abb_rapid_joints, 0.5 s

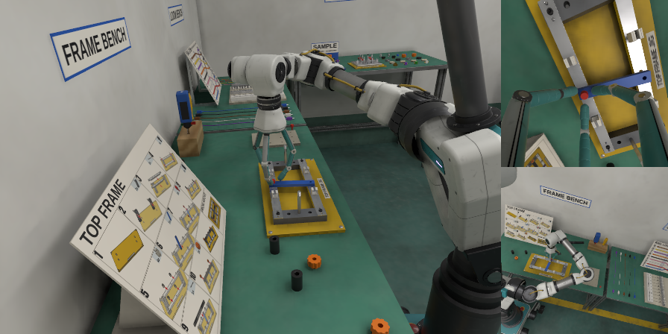R joints 126 55 -89 116 -74 99 108, 488 -175 46, 0 0 -100, -71 71 0, 26, tips 0 -19 199, 17 10 199, -17 10 199. Torso joints 126. Base. Camera 447 649 510, 11 -88 -46, -99 -8 -7
MoveAbsJ [126.3,54.6,-88.9,115.8,-74.4,99.4,107.6], vmax, fine, tool0;
g_MoveTo 26.5;
Set_thumb [0.0,-19.3,199.4];
Set_index [17.1,10.0,199.4];
Set_middle [-17.0,10.2,199.3];
Set_torso [126.1];
Set_base [0.0,0.0,0.0];

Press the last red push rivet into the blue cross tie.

MoveAbsJ [126.8,62.2,-87.3,109.3,-75.5,104.9,94.2], vmax, fine, tool0;
Set_index [17.0,10.0,199.5];
Set_middle [-16.9,10.5,199.2];
Set_torso [131.1];
Set_base [-0.1,0.1,0.0];
